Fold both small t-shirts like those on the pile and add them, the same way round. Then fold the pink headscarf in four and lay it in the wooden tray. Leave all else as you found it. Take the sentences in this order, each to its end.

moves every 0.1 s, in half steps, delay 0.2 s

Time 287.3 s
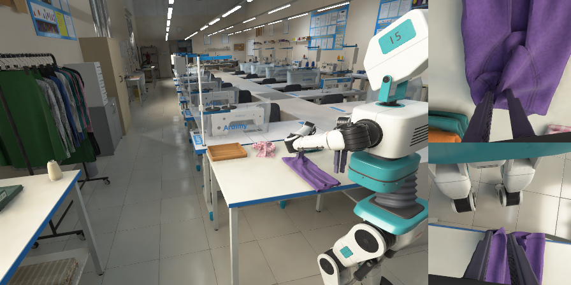C522 R663666528495597478403490480026e725602589 L638680609501592539407516465024e596618519

L496480492489480488504
L488472490487476491500
L479466488487476491504
L471460486487476491500
L466454482486476493503
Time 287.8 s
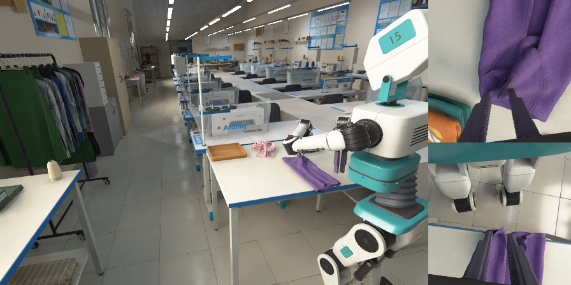C522 R663666528495597478403490480026e725602589 L639676608513592538416530454031e594618518

L461448479486476493500
L459450478487476494500
L476470486493486496500
L492492494
hold
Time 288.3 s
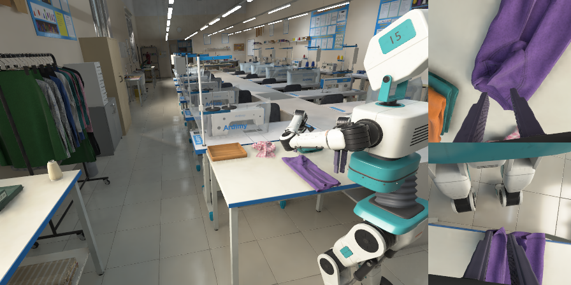C522 R663666528495597478403490480026e725602589 L629662603512595528434529431038e589611518

hold
B501500495
B505500481
B509500463
L502502504 B512499452
